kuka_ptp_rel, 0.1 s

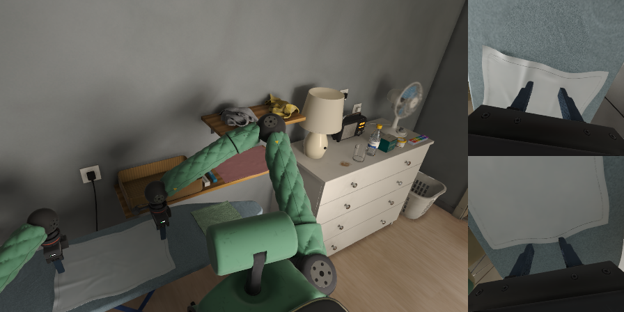R joints 126 17 -116 117 -63 64 -3, 585 90 42, 0 0 -100, 100 -3 0, 50. L joints 103 79 -92 121 97 -97 -49, 605 458 43, 0 0 -100, 100 -3 0, 50. Torso joints 505. Base. Camera -310 310 975, 72 -45 -53, -50 -86 4

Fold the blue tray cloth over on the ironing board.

R: PTP_REL {A1 -0.27, A2 -0.38, A3 -0.49, A4 0.03, A5 -0.34, A6 -0.49, A7 0.31}
L: PTP_REL {A1 -0.53, A2 0.17, A3 -0.27, A4 0.09, A5 -0.55, A6 0.58, A7 -0.26}
